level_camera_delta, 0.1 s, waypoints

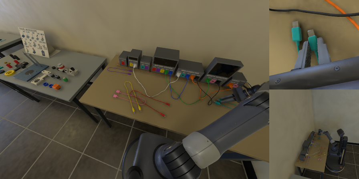R 651 576 342, -47 87 15, 33 1 94, 16. Base. Camera 593, 0 79 61, 100 0 0

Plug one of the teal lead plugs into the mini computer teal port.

R499467500500500500484 B500500500
